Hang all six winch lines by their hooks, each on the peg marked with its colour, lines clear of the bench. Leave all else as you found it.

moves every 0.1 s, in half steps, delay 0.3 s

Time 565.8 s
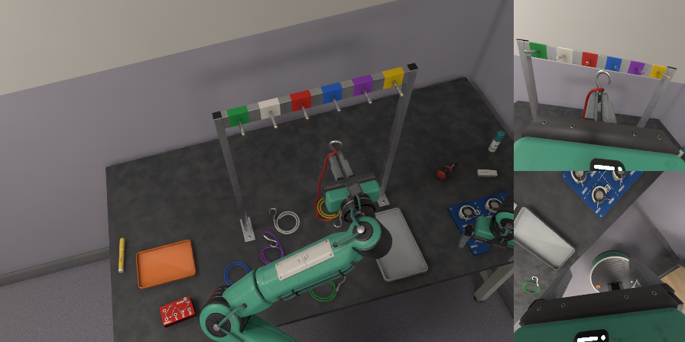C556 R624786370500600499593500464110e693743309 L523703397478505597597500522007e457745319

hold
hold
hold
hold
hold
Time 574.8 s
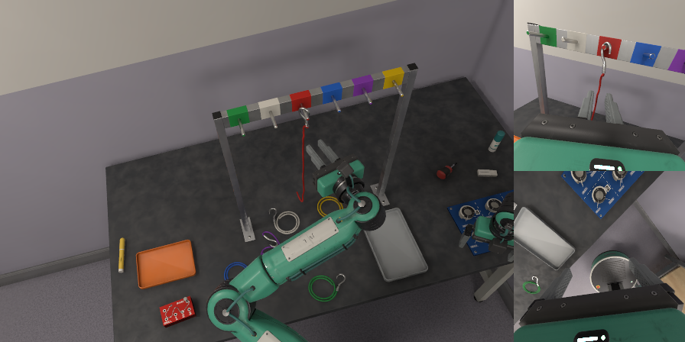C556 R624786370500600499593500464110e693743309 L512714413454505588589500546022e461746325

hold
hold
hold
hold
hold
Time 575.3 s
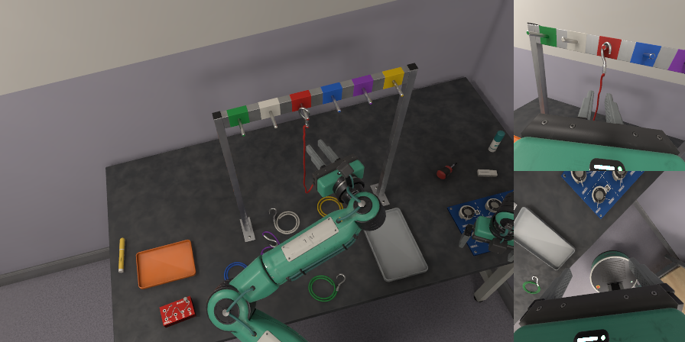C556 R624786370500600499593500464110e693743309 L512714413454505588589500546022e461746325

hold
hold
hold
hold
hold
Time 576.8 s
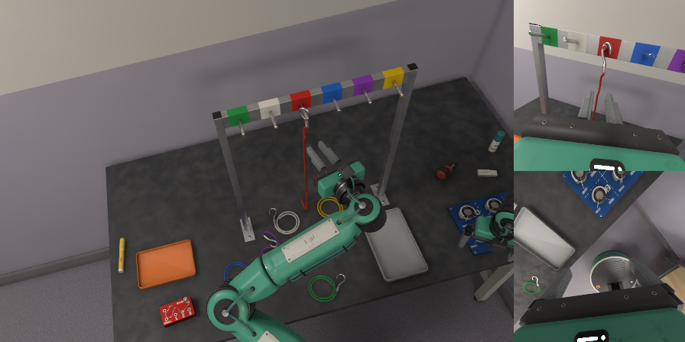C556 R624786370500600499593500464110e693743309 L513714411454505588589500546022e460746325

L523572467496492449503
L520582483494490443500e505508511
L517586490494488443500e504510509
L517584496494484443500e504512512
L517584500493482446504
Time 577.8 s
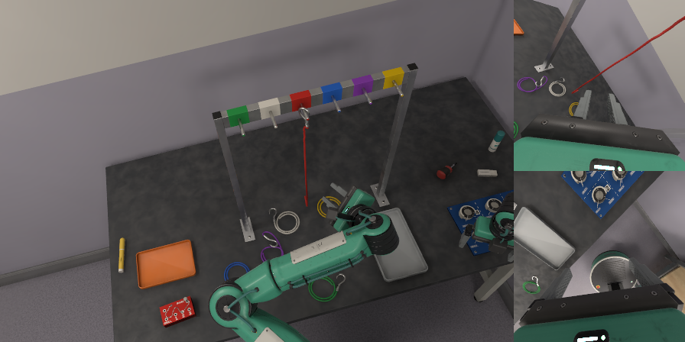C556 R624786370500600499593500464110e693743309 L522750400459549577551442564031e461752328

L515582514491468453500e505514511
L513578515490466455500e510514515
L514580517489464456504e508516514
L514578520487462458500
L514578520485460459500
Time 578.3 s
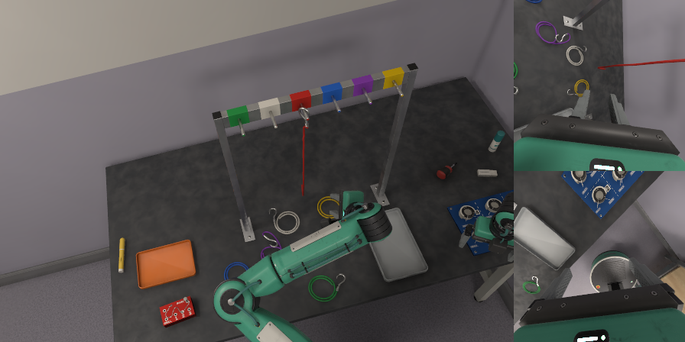C556 R624786370500600499593500464110e693743309 L526773404467572562501435576036e462756331

L512576521485458462500
L511574522485456464500
L511574522482456468500
L512574524481456469500e523512525
L512574524480454472500e522512524
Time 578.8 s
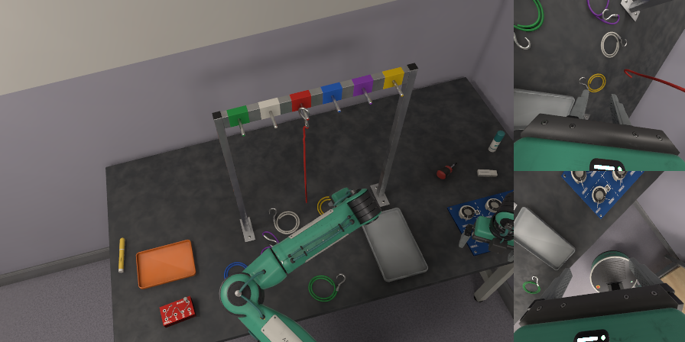C556 R624786370500600499593500464110e693743309 L529795410479589540451454574040e464761335

L509572523481452474500e523516525
L509572523479452478500e527520528
L508570521478454479500e531520530
L508562519481460484500
L505550514485468489500
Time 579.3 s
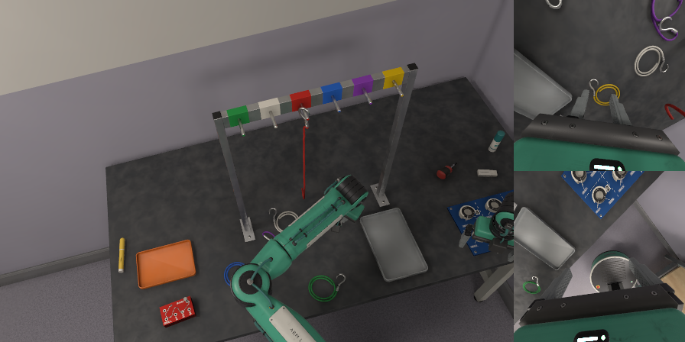C556 R624786370500600499593500464110e693743309 L532816417491598516414484549040e470765341

L503538505490480493500
L501528502
L502512499
L500502497
hold
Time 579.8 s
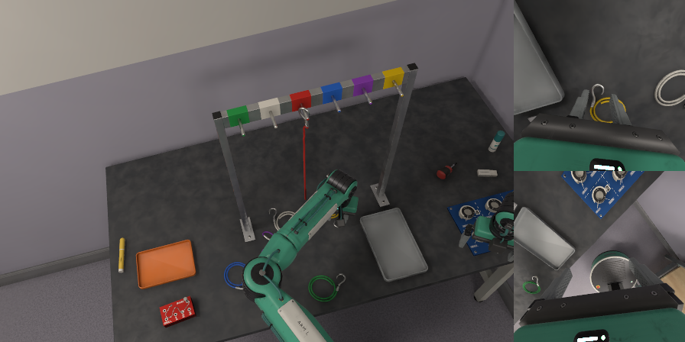C556 R624786370500600499593500464110e693743309 L533831421501600500403501523040e475770347

hold
hold
hold
L502496499
L500496500
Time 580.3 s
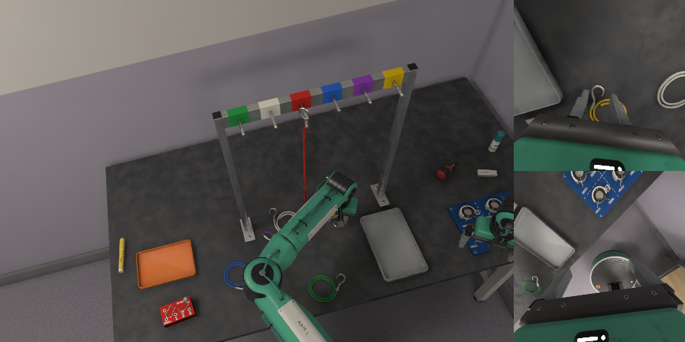C556 R624786370500600499593500464110e693743309 L533832421501600500403501524040e475771347

hold
hold
hold
L502498496
L504502495
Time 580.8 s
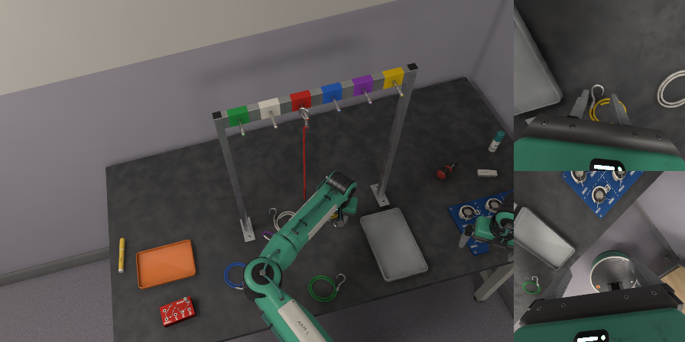C556 R624786370500600499593500464110e693743309 L533832422501600500403501524040e476771347

L504506492500498503500
L504508492
L504508495
L502508496
L502508496
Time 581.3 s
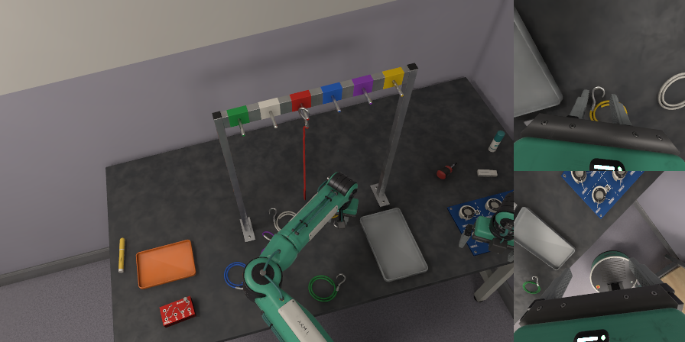C556 R624786370500600499593500464110e693743309 L534833421499600500403500523040e476771347

L500508497
L500508497
L500508497
L502508499
L502508499
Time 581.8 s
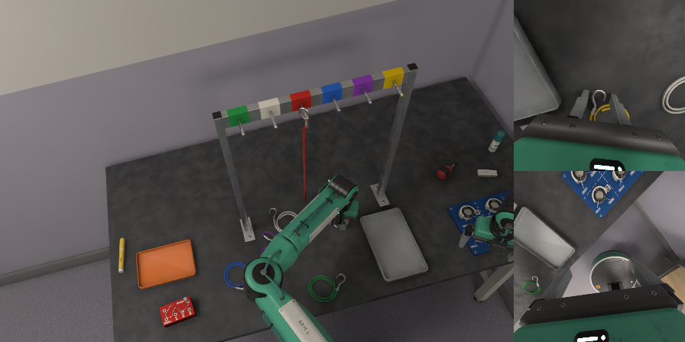C556 R624786370500600499593500464110e693743309 L534836421499600500403499523040e476772347

L500508497
L500498497
hold
hold
hold
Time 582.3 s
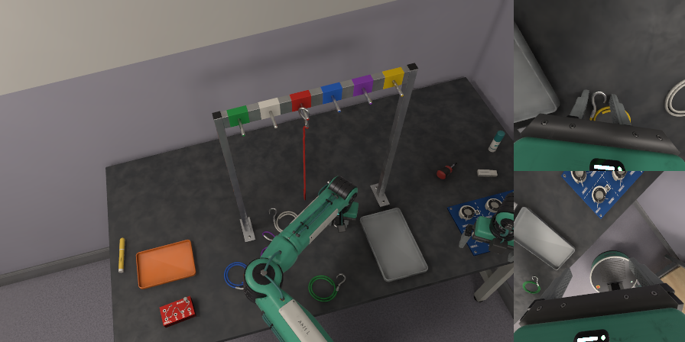C556 R624786370500600500593500464110e693743309 L534838421500600500403500523040e476773347

hold
hold
L500498497500500500460
hold
L500496497
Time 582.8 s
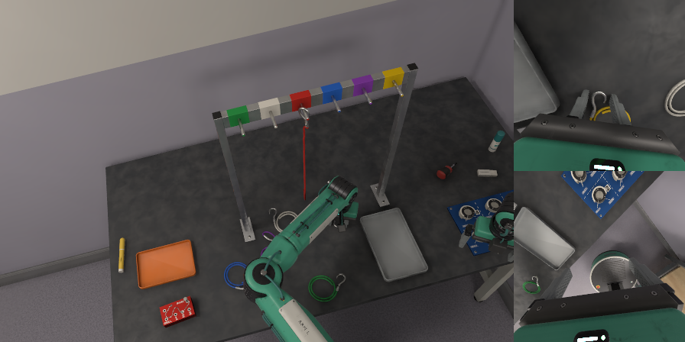C556 R624786370500600499593500464110e693743309 L534838421500600500403500523040e476773347

hold
hold
hold
L502484499
L502468499503502500500
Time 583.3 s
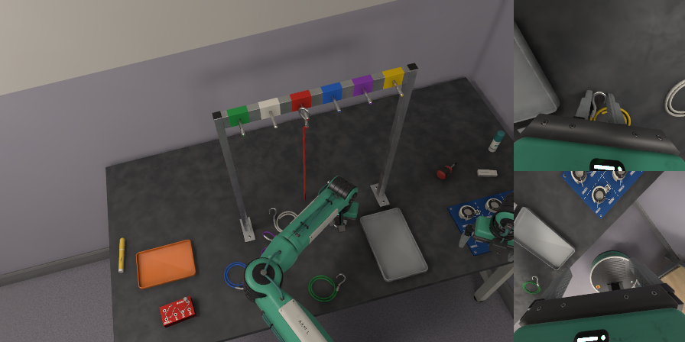C556 R624786370500600499593500464110e693743309 L534838421500600500403500523028e476773347

L502444496510514503500
L503426493516528506500
L503410493521540509500
L504404492526546513500e482472481
L507400490527548518500e486470483
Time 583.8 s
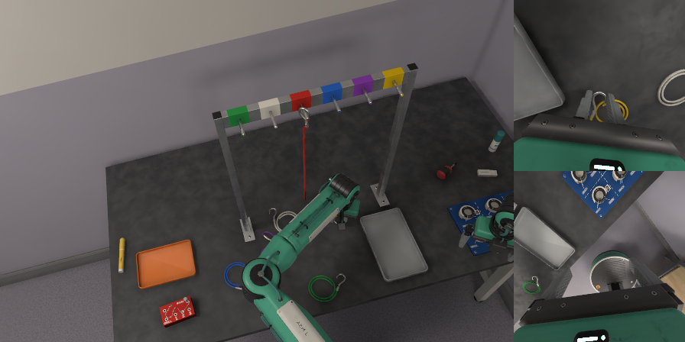C556 R624786370500600499593500464110e693743309 L534830420498600504405497530028e475771346

L509400489527550520500e491472487
L512400489526550523500e491476487
L514398488525548524500e496474491
L515398487524546527500e500470493
L515400487525544531500
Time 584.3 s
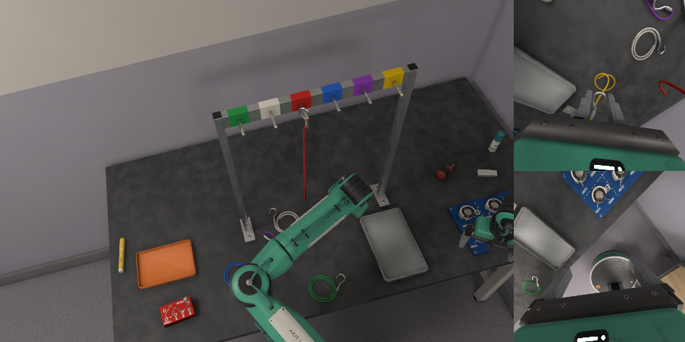C556 R624786370500600499593500464110e693743309 L536804418492595530428473564028e470764341

L518400487524542534500
L518398487523542535500
L522398489523540535500
L525398490523538540500e516462501
L526398491523536543500e520454501
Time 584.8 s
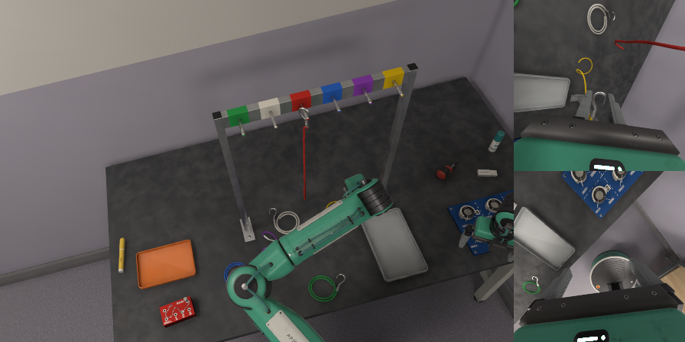C556 R624786370500600499593500464110e693743309 L540778415485582556471442576028e469757339

L527398490521534544500
L530398494521532547500
L530398498520530549500
L532398500520526549500e531452502
L534398500520524549500e532450500
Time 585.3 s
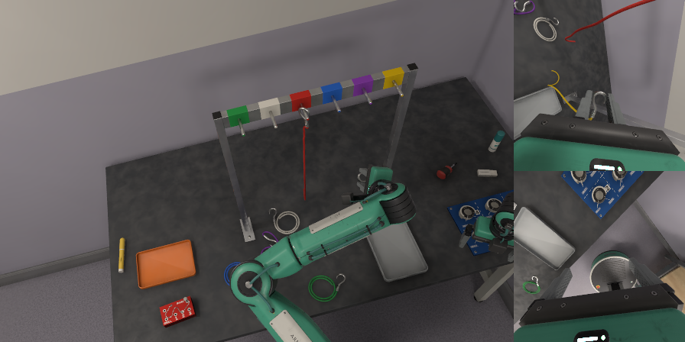C556 R624786370500600499593500464110e693743309 L546751413480561576522427565028e473746339

L537398503520522552500e536450499
L539400509519520555500e539452499
L539400514519516555500e542452500
L540402518519514555500e543454499
L539404524519510555500e543458499
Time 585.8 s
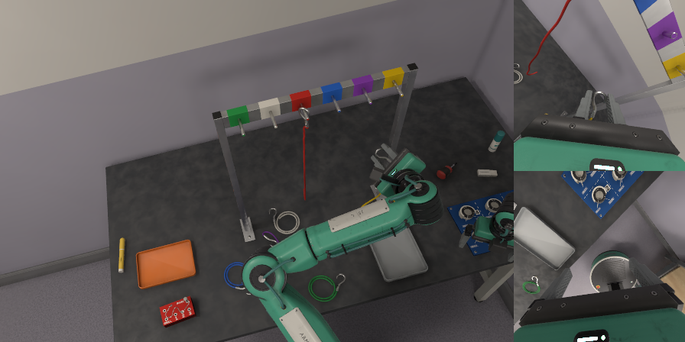C556 R624786370500600499593500464110e693743309 L555724414477536590567439542028e481734339

L532410528518508553500e542462497
L524424530515506546500
L515440528513504535500
L508460521508502521500
L503474515
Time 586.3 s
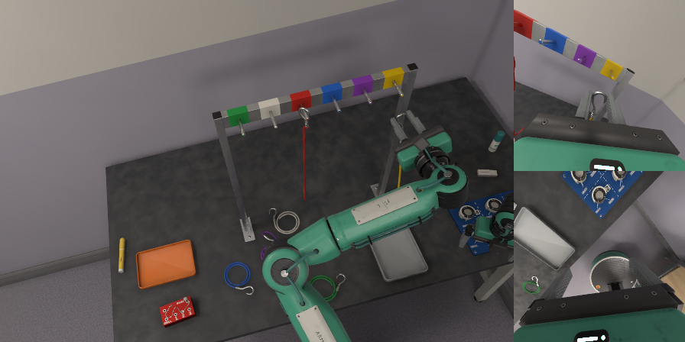C556 R624786370500600499593500464110e693743309 L564699422475508596593475527028e493721338

L500486507
hold
hold
hold
hold
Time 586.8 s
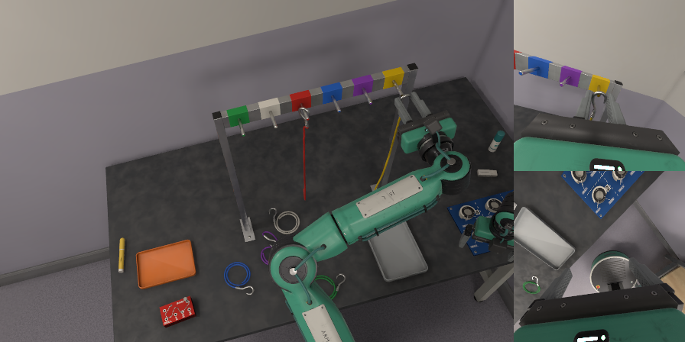C556 R624786370500600499593500464110e693743309 L565692427475501597596486525028e497718338

hold
L504498495
hold
hold
hold
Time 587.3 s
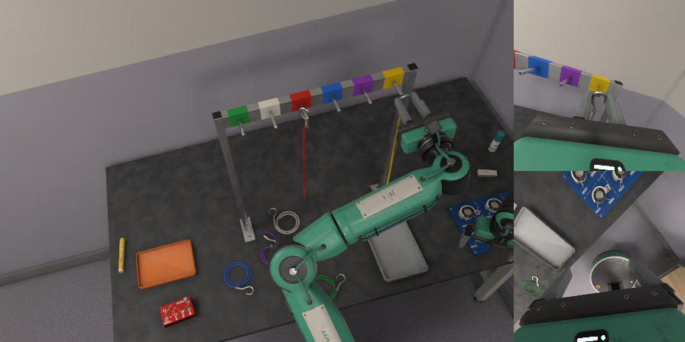C556 R624786370500600499593500464110e693743309 L566692427475501597596486524028e496718338

L500496500
L497496507
L496498515
L495498523
L492498527
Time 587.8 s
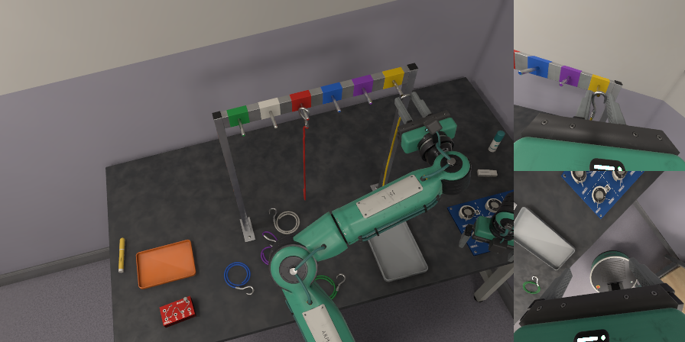C556 R624786370500600499593500464110e693743309 L566692427475501597596486524028e497718338

L494498529
L493500525
L496502518
L499504508
L501504502500500500516
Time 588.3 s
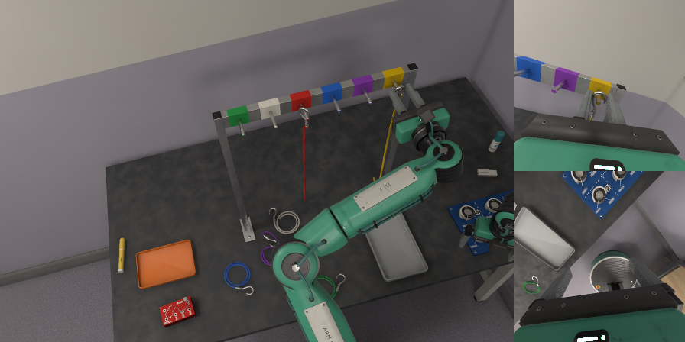C556 R624786370500600499593500464110e693743309 L564692435475501597596486525028e498720340

L500502497
hold
hold
hold
hold
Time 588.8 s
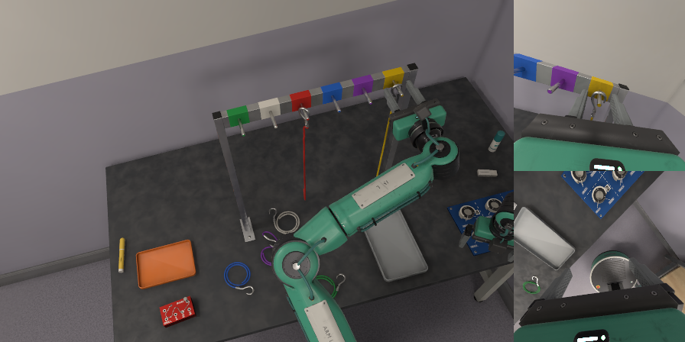C556 R624786370500600499593500464110e693743309 L563694437475501597596486524044e498721341

hold
hold
hold
hold
hold
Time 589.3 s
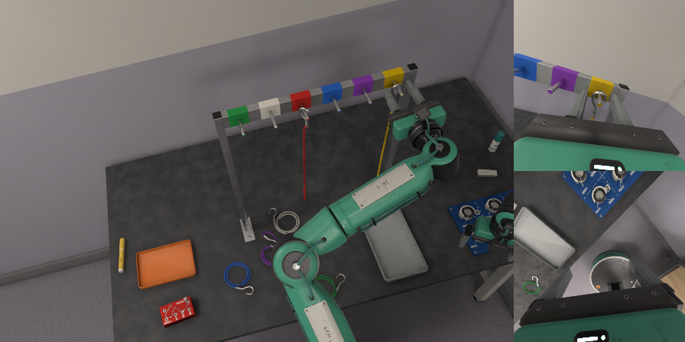C556 R624786370500600499593500464110e693743309 L563694437475501597596486524044e498721341

hold
hold
hold
hold
hold
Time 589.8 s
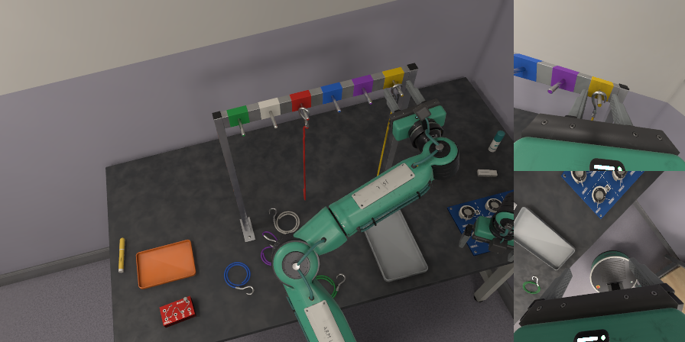C556 R624786370500600499593500464110e693743309 L563694437475501597596486524044e498721341

L504496482
L509498464502500499500e497492492
L506506439500498490500e486494488
L496518425497498478496e475504489
L475536430494496460500e461518491
